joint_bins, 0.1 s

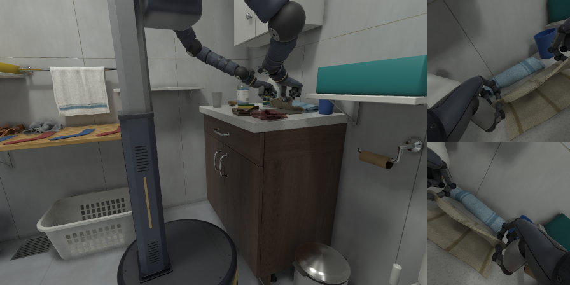R joints 39 21 -76 82 -7 -56 84, 576 -37 914, 23 9 -97, 97 -2 23, 0, tips 19 39 106, 22 53 107, 6 45 63, -10 43 56, -22 42 51. L joints 46 38 -83 78 1 -21 83, 608 152 910, 21 -25 -94, -95 18 -26, 0, tips 18 -38 107, 22 -54 108, 6 -45 63, -10 -43 56, -22 -42 51. Torso joints 901. Base. Camera -162 -812 1000, 38 89 -26, 91 -41 -3

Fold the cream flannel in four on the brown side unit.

125 127 128 127 121 129 132 0 128 128 128 128 128 128 128 128 128 128 128 128 128 128 128 118 127 138 127 114 130 131 0 128 128 128 128 128 128 128 128 128 128 128 128 128 128 128 128 128 128 128
